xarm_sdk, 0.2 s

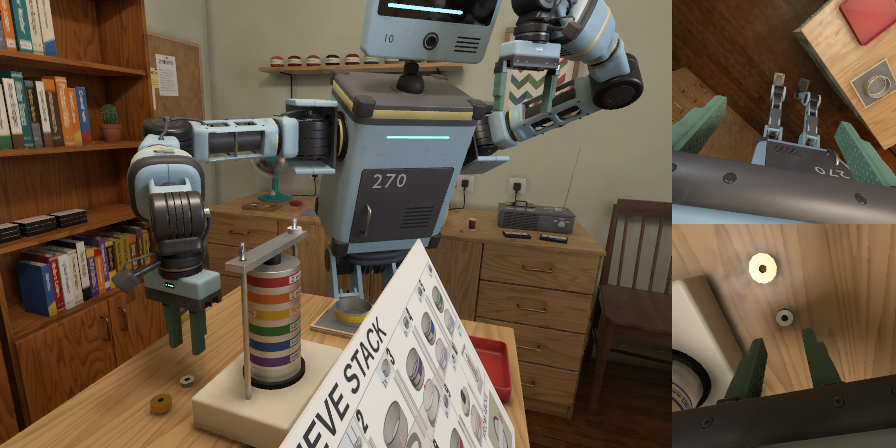R 441 -546 74, 0 0 -100, -66 -75 0, 37. L 339 136 456, 0 0 -100, 0 -100 0, 110. Base. Camera 1064 -498 421, -92 29 -25, 30 95 2
right.set_servo_cartesian([440.6, -545.8, 74.1, 179.8, 0.1, -41.5])
right.set_gripper_position(283)
left.set_servo_cartesian([339.3, 135.7, 455.8, 180.0, 0.0, 0.0])
left.set_gripper_position(850)
base.move(0.0, 0.0, 0.0)

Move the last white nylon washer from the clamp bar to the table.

right.set_servo_cartesian([435.6, -534.3, 123.8, 179.8, 0.1, -38.4])
right.set_gripper_position(288)
left.set_servo_cartesian([339.3, 135.9, 455.7, 180.0, 0.0, 0.0])
